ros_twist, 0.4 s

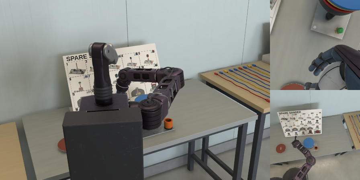R 531 -9 197, 11 83 -55, -2 -55 -83, 21, tips 13 23 104, 20 56 105, 6 56 106, -8 34 55, -18 33 50. Base. Camera -949 -51 952, 91 -6 -42, -8 -100 -4

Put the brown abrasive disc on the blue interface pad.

twist: {linear: {x: -0.056, y: 0.162, z: -0.165}, angular: {x: -0.25, y: 0.05, z: 0.36}}
gripper: {position: 0.021}
thumb: {thumb_x: 0.000, thumb_y: 0.000, thumb_z: 0.000}
index: {index_x: 0.000, index_y: 0.000, index_z: 0.000}
middle: {middle_x: 0.000, middle_y: 0.000, middle_z: 0.000}
ring: {ring_x: 0.000, ring_y: 0.000, ring_z: 0.000}
little: {little_x: 0.000, little_y: 0.000, little_z: 0.000}
cmd_vel: {linear: {x: 0.000, y: 0.000}, angular: {z: 0.000}}
